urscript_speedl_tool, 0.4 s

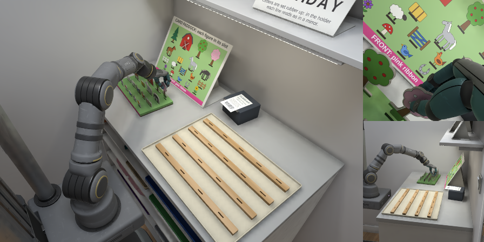R -90 682 966, 12 99 7, 81 -14 57, 0, tips 13 35 104, 18 46 105, 4 45 105. Base. Camera 769, -1 68 73, 100 1 0

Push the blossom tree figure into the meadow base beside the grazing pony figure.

speedl(in_tool([0.001, 0.000, 0.015, 0.03, 0.01, 0.00]), a=5)
rq_move(255)
set_thumb([0.000, 0.000, 0.000])
set_index([0.000, 0.004, 0.001])
set_middle([0.000, 0.000, 0.000])
set_base([0.000, 0.000, 0.000])
